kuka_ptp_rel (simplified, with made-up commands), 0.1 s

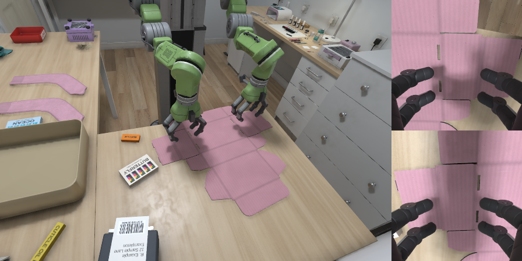R joints -4 -5 53 55 46 -129 -45, 521 -170 55, -1 0 -100, -10 100 0, 60, tips 18 -38 139, 18 38 139, -18 38 139, -18 -38 139. L joints -13 -15 68 47 43 -125 -28, 491 106 56, -1 0 -100, -10 99 0, 60, tips 18 38 139, 18 -38 139, -18 -38 139, -18 38 139. Torso joints 742. Base. Camera 972 -339 566, -63 30 -71, 35 93 8

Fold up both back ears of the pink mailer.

R: PTP_REL {A1 -0.12, A2 0.80, A3 -1.93, A4 -0.40, A5 -1.46, A6 2.41, A7 -1.32}
R: GRIP(59.6)
L: PTP_REL {A1 0.14, A2 0.57, A3 -1.75, A4 -0.15, A5 -1.14, A6 2.01, A7 -1.29}
